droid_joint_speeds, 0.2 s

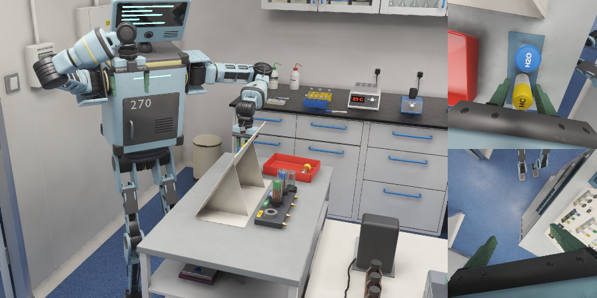R joints 122 38 -73 101 -66 115 -110, 389 -187 432, 0 0 -100, 0 100 0, 110. L joints 89 82 -101 130 -106 74 -2, 294 366 67, -1 0 -100, -80 -60 1, 48. Torso joints 506. Base. Camera 1979 -682 840, -82 45 -36, 48 88 1

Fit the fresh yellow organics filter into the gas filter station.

[0.00, 0.00, 0.00, 0.00, 0.00, 0.00, 0.00, 0.00, 0.00, -0.01, 0.00, -0.01, 0.00, 0.00, 0.00, 0.78, 0.000, 0.000, 0.000, 0.00]
